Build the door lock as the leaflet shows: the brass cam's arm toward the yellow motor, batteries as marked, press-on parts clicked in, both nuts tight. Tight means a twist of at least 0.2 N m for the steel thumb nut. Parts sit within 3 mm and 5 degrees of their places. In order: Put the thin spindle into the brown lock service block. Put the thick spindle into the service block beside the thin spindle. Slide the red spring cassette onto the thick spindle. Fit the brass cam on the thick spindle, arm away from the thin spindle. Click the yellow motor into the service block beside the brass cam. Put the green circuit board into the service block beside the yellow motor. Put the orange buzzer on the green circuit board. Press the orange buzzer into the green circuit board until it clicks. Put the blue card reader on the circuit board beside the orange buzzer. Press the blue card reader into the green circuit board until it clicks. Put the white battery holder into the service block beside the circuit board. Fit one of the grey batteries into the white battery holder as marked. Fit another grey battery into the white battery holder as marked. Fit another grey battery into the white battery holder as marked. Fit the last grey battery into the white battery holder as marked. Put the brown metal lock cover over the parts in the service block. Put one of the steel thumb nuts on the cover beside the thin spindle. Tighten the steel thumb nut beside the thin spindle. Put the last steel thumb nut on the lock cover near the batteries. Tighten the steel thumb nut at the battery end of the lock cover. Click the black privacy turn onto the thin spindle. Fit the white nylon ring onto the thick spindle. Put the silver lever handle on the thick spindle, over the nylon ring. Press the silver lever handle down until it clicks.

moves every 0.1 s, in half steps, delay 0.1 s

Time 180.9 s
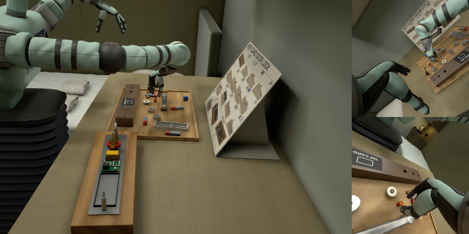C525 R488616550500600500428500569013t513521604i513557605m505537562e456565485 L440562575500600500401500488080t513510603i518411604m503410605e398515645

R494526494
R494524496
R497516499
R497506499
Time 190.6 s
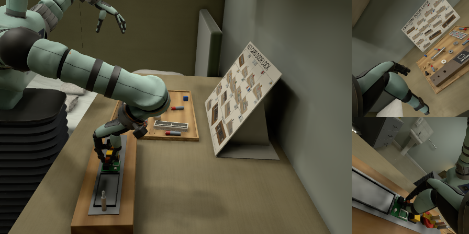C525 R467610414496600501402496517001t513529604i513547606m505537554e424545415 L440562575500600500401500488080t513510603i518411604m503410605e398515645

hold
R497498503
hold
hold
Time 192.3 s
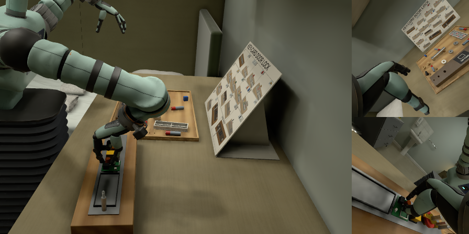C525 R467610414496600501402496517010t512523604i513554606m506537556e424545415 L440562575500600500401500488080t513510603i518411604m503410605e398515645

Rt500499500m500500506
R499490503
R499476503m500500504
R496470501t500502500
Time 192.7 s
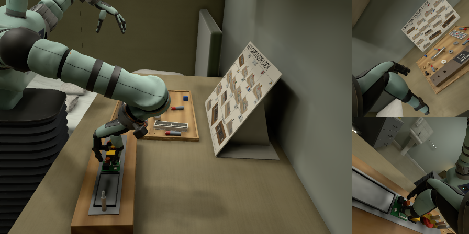C525 R467608414496600501402496517012t512521604i512555606m506536561e424544415 L440562575500600500401500488080t513510603i518411604m503410605e398515645

R496474501
R496482501
R498488501
R499494503
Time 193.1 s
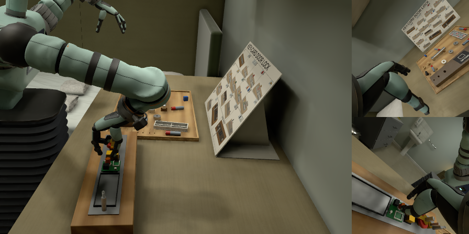C525 R467605414496600501402496517010t513523604i512555606m506536562e423542415 L440562575500600500401500488080t513510603i518411604m503410605e398515645

hold
hold
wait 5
R497496505
hold
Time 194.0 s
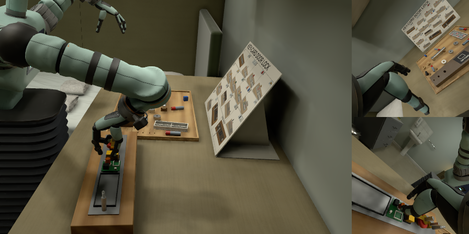C525 R467605414496600501402496517010t513523604i512555606m506536562e423542415 L440562575500600500401500488080t513510603i518411604m503410605e398515645

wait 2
Rt500504500i501493499
hold
Rt500504500i501494500
Rt500504500i500496500
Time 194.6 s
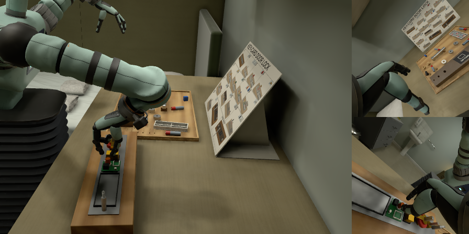C525 R467605414496600501402496517004t513526604i513550605m506537562e423542415 L440562575500600500401500488080t513510603i518411604m503410605e398515645

Rt500504500i500496500
Rt500504500i501495500
Rt500504500i501495500
Rt500504500
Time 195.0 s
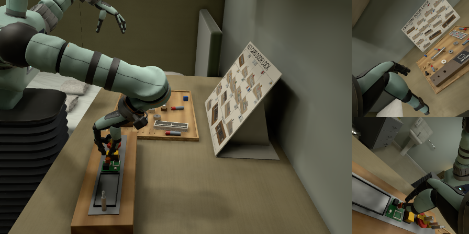C525 R467605414496600501402496517000t513531604i514545606m506537562e423542415 L440562575500600500401500488080t513510603i518411604m503410605e398515645

R497500503499500498500t500504500
R497506505497500492500t500505500
R500510506497500491500t500506498i501492497
R499510504t501510496i502489496m500500497
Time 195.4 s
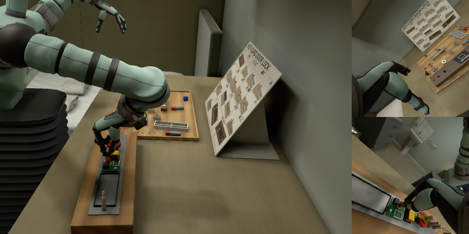C525 R467606415499600500401499517000t513534605i514543606m506537562e422543414 L440562575500600500401500488080t513510603i518411604m503410605e398515645

R496512501t500504498i500495498
R498512501t501507498i501491497
R500518500t501508497i501490496m500500498
R499522498t502509497
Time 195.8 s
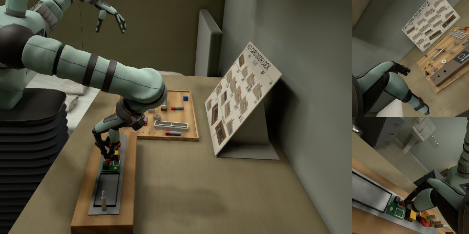C525 R467608416501600500401501517000t511534604i514541605m506537559e422544414 L440562575500600500401500488080t513510603i518411604m503410605e398515645

R500524494t503511496i502489495
Rt503512496i502489495
R502518493t503514495i502488494m500500499
R502510493t503515495i502487494
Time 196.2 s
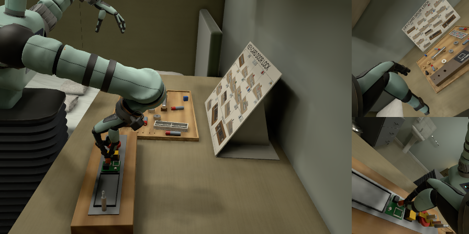C525 R467608416501600500402501518000t511533604i515540604m506537558e422544414 L440562576500600500401500488080t513510603i518411604m503410605e398516645

R501494491t503516494i502486493
R500472494t503516494i502484493m500500499
R499464496t504516493i503482491
R496474501t504516493i502484492m500501499
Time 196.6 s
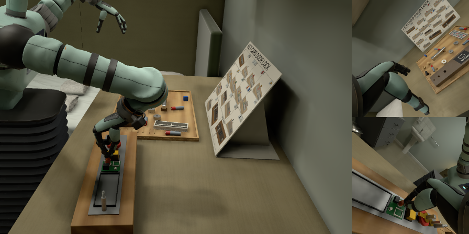C525 R468605415500600500401500517000t510535604i516540605m506537557e421542414 L441562574500600500401500488080t513510603i518411604m503410605e398515644

Rt503507498i500495498
Rt505516494i502487494
Rt506521491i504481490
Rt505519492i503481491m500500499
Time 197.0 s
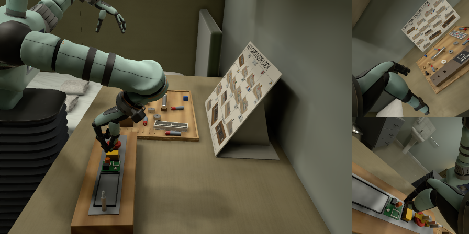C525 R467603415500600500401500517000t509536604i515540605m506538556e421542414 L440562575500600500401500488080t513510603i518411604m503410605e398515645

Rt505508498i501493497m500499500
Rt506498502i499504502m500499502
Rt505496502i499507503m500499504
Rt505496502i499507503m500500504
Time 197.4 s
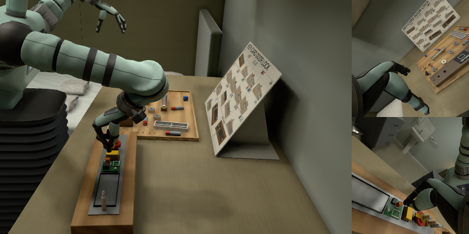C525 R467603415500600500401500517000t507539603i515536603m506537557e421542414 L440562575500600500401500488080t513510603i518411604m503410605e398515645

Rt505497501i500505502m500500502
Rt505497501m500500502
Rt505498501i501503501
hold
R496496501t504501500i501501500
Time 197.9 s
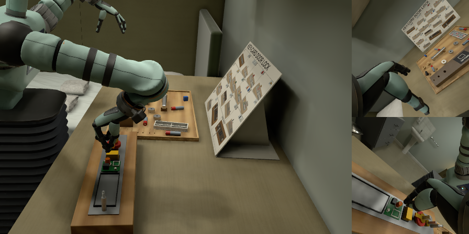C525 R468603415500600500401500517000t507539603i516537604m506536561e421542414 L440562575500600500401500488080t513510603i518411604m503410605e398515645

Rm500500499
Rt503500500m500500498
Ri500502501m500500498
R498500501m500500498
R497506499
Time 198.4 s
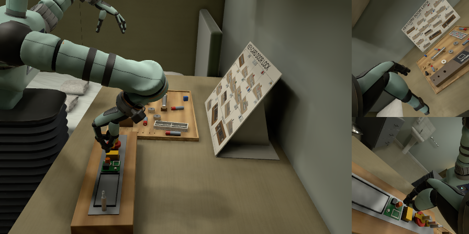C525 R467603415500600500401500517000t508540602i517537603m506536559e421542414 L440562575500600500401500488080t513510603i518411604m503410605e398515645

R497510499i501502501
R496514499m500500499
R496516501
R499514503t502499500
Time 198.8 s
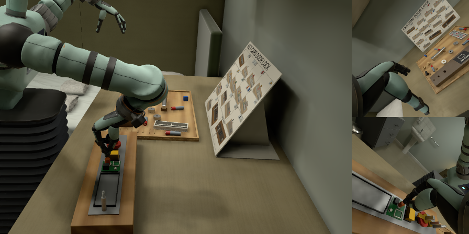C525 R467606414500600500401500517000t508540602i517538604m506536558e421543413 L440562575500600500401500488080t513510603i518411604m503410605e398515645

R499512503
R498518501t503506498i501495498
R500524500t505516493i503486493
R499530498t506519490i503483489m500501498
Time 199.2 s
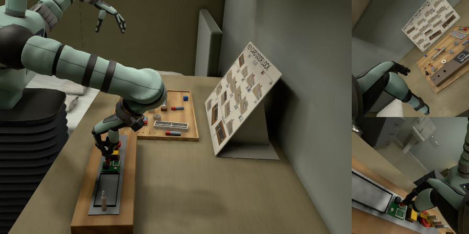C525 R467608415501600500402501517000t508542601i518533602m506536557e422544413 L440562575500600500401500488080t513510603i518411604m503410605e398515644

R503528495t504504499i501500500
R504518494501500502500t506503499i500502501
R499496498t506501501i501504502
R497486497i502503502m500498500
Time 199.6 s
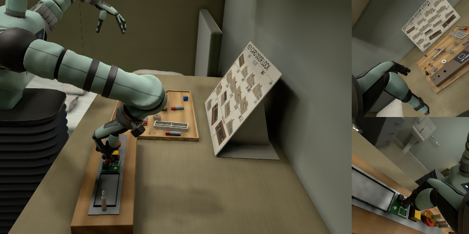C525 R467611415500600500402500517000t507549597i517525597m505539556e422545414 L440562575500600500401500488080t513510603i518411604m503410605e398516645

R499466496t507504500i500500501
R497448497t507513494i501492495m500499499
R496460501t506502500i500501501
R497482503t505498502i499506503m500499499
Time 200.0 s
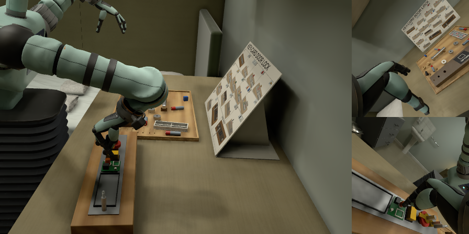C525 R467604414500600500402500517000t508548599i517526598m505539556e421542413 L440562574500600500401500488080t513510603i518411604m503410605e398515644

Rt505495503i498509505m500498500
Rt505493504i498511505m500498502
Rt506492503i498512504m500499503
Rt506493503i498510504m500499504
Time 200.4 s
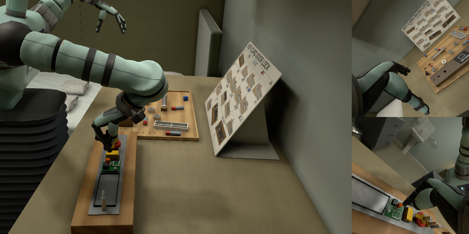C525 R467603414500600500402500517000t507542602i516532601m505537558e421542413 L440562575500600500401500488080t513510603i518411604m503410605e398515645

Rt507512495i502493496
Rt506507498i501498499m500500497
Rt505498501i500506502m500500497
Rt505496502
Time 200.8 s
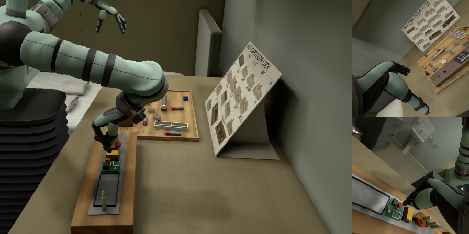C525 R467603414500600500402500517000t508544602i517531601m505537559e421542413 L440562575500600500401500488080t513510603i518411604m503410605e398515645

Rt504496502i499507503m500500498
hold
Rt504498501i501504502m500500499
R503488516500494500500t504495501i501506502m500499500
R510480537500484500500t503486503i500515504m500499503
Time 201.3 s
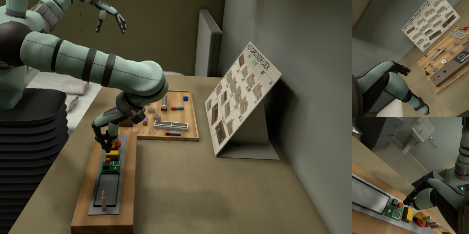C525 R467603415500600500401500517000t508542602i517535602m505537557e421541414 L440562575500600500401500488080t513510603i518411604m503410605e398515645

R519470565500470500500t502478503i499523504m500499504
R530460591500458500500t502478502i499523503m500500505
R536464610500440500500t502486500i499514500
R539480620500422500500i498506499
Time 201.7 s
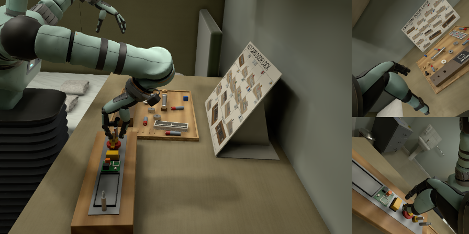C525 R473596431500600500401500489013t510522605i516557606m505536562e429537422 L440562575500600500401500488080t513510603i518411604m503410605e398515645

R539494620500412500500
R539504618500404500500
R538510616502400499500t501500500i499500500
R538512616502400499500
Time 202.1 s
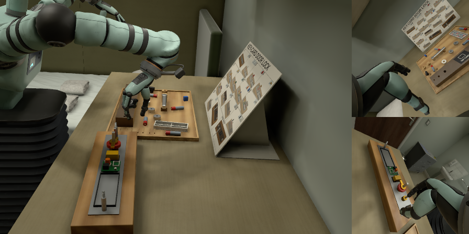C525 R483596457500600499431499428018t511518604i514561605m505537562e441533438 L440562575500600500401500488080t513510603i518411604m503410605e398515644

R538512616502402499500
R538510616502400499500t501501500i499499500
R538510616502400499500
R540512615504400499500
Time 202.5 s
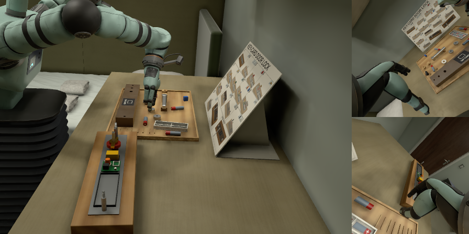C525 R492600483499600499501499400018t512518604i513560605m505537562e448532454 L440562575500600500401500488080t513510603i518411604m503410605e398515644

R540512613504400499500
R540512613504400499500
R541512613504402499500
R542510615504400499500
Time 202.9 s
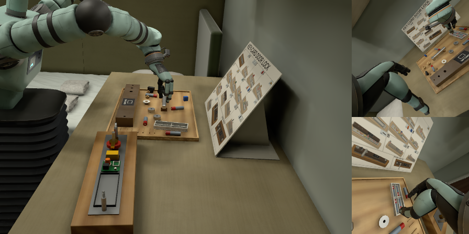C525 R501603509499600499570500429017t512519604i513560605m505537562e452535464 L440562575500600500401500488080t513510603i518411604m503410605e398515644

R542512615504400499500
R541514613504402499500
R541520611504412499500
R542530608506428498500
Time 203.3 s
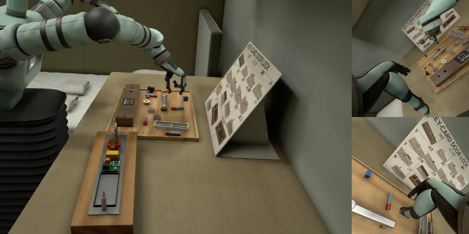C525 R510606535499600498600501496017t512519604i513560605m505537562e455543473 L440562575500600500401500488080t513510603i518411604m503410605e398515645

R536534596506446498500
R529532577503460497500
R522522554503474497500
R514514531504484499500
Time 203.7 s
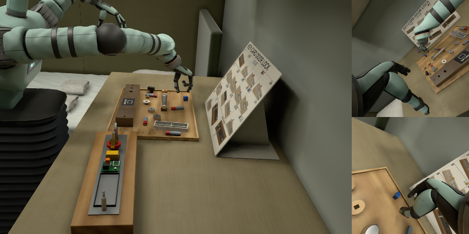C525 R517614555499600499594501535017t512519604i513560605m505537562e456554486 L440562575500600500401500488080t513510603i518411604m503410605e398515644

R508506512504492499500
R503502501
hold
hold
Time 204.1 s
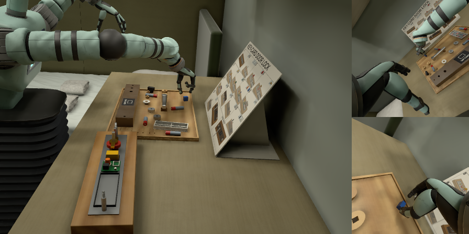C525 R519616559500600500592500540017t512519604i513560605m505537562e456557489 L440562575500600500401500488080t513510603i518411604m503410605e398515645

R499496496
hold
R499496496
R497496492
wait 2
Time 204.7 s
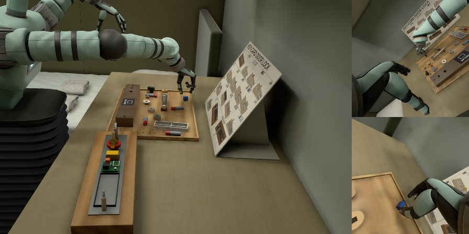C525 R519616558500600500592500540017t512519604i513560605m505537562e456557488 L440562575500600500401500488080t513510603i518411604m503410605e398515645

hold
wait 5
R499502498500508500500
R499508498498516501500
R497516497498512501500
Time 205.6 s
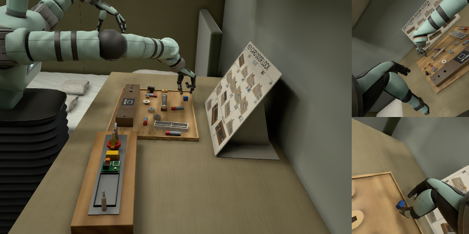C525 R519617558500600500593500536017t512519604i513560605m505537562e456557490 L440562575500600500401500488080t513510603i518411604m503410605e398515645

R497520497500506500500
R497516499
R497510499
hold
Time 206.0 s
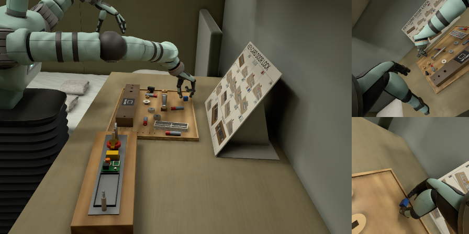C525 R519621558499600500595501531017t512519604i513560605m505537562e456559491 L440562575500600500401500488080t513510603i518411604m503410605e398515645

R497498497
hold
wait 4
Rt500504500i500496500
hold
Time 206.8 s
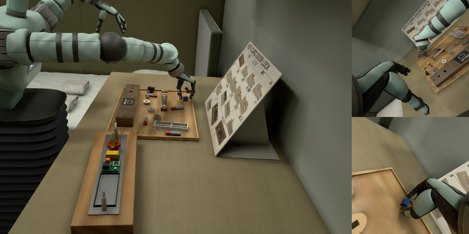C525 R519621558499600500595501532017t512519604i513560605m505537562e456559490 L440562575500600500401500488080t513510603i518411604m503410605e398515645

Rt500504500i500496500
Rt500504500i500495500
Rt500504500
Ri500495500
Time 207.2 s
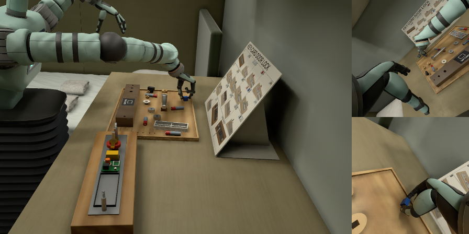C525 R519621558499600500595501532009t513524604i513554605m505537562e456559490 L440562575500600500401500488080t513510603i518411604m503410605e398515645

Rt500504500i500495500
Rt500503499i500496499
Rt501508498i502492497m500500498
Rt501512496i502489495m500500497
